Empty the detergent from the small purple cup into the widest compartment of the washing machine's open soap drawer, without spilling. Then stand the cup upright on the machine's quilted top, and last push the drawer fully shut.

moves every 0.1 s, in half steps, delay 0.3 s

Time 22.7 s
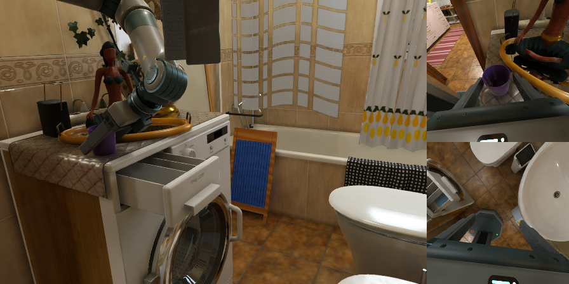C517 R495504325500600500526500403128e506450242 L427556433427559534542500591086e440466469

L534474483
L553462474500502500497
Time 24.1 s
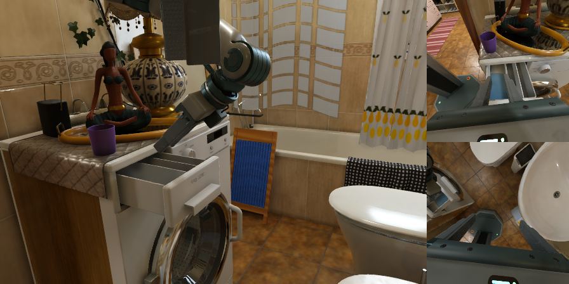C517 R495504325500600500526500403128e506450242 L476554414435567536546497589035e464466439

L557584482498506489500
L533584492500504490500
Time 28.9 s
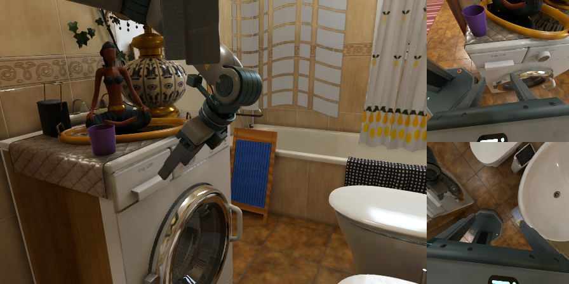C517 R495504325500600500526500403128e506450242 L474568420444574538550493586070e461471443

hold
hold
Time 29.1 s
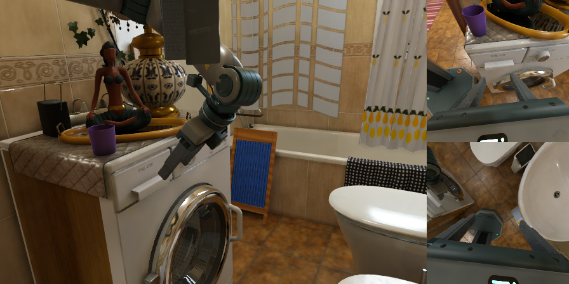C517 R495504325500600500526500403128e506450242 L474568420445574538550493586070e461471443

hold
hold
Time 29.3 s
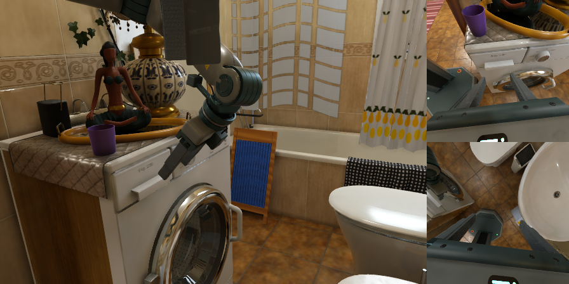C517 R495504325500600500526500403128e506450242 L474568420445574538550493586070e461471443

hold
hold
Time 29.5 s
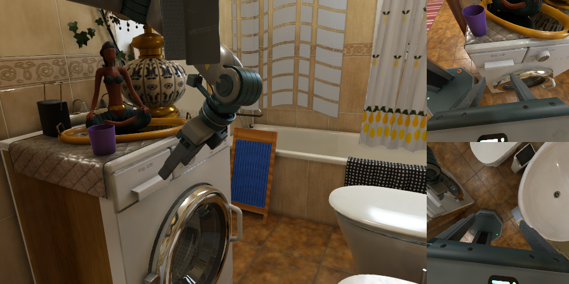C517 R495504325500600500526500403128e506450242 L474568420445574538550493586070e461471443

hold
hold
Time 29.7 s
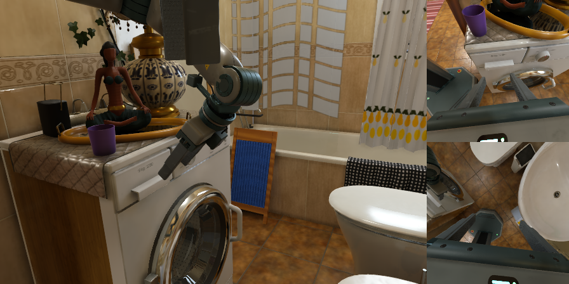C517 R495504325500600500526500403128e506450242 L474568420445574538550493586070e461471443

hold
hold
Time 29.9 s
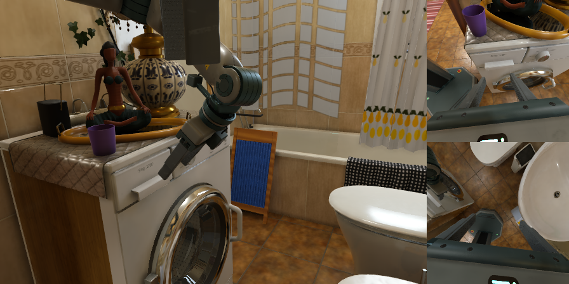C517 R495504325500600500526500403128e506450242 L474568420445574538550493586070e461471443

hold
hold
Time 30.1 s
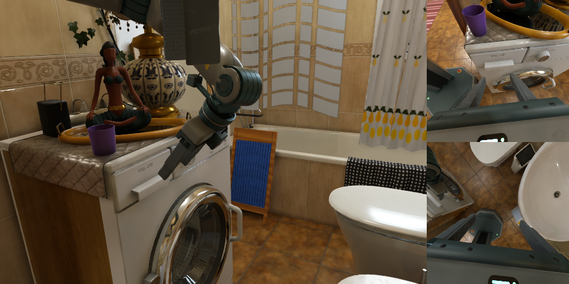C517 R495504325500600500526500403128e506450242 L474568420445574538550493586070e461471443

hold
hold
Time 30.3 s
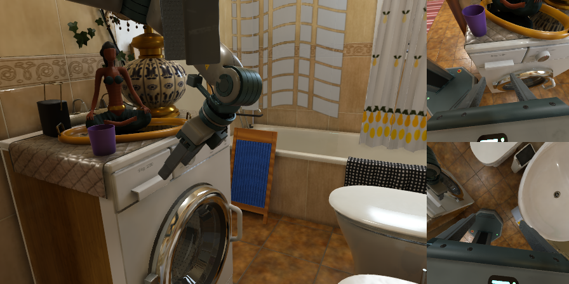C517 R495504325500600500526500403128e506450242 L474568420445574538550493586070e461471443

done
